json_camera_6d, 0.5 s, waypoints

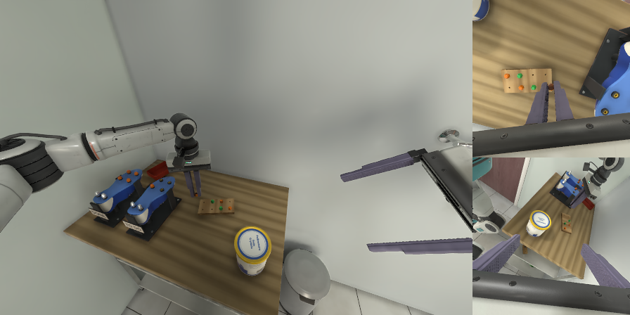R 250 102 324, -74 37 57, 3 -82 58, 128. L -148 128 590, 0 83 56, -99 9 -13, 12. Base. Camera 535, 0 -83 -55
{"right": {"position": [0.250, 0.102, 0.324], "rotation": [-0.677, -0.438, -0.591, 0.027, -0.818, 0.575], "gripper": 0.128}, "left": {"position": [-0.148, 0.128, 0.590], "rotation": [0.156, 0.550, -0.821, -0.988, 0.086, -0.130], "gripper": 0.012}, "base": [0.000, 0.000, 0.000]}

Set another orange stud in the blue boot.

{"right": {"position": [0.250, 0.101, 0.324], "rotation": [-0.677, -0.438, -0.591, 0.027, -0.818, 0.575], "gripper": 0.128}, "left": {"position": [-0.197, 0.103, 0.578], "rotation": [0.885, 0.259, -0.388, -0.466, 0.490, -0.737], "gripper": 0.009}, "base": [0.000, 0.000, 0.000]}
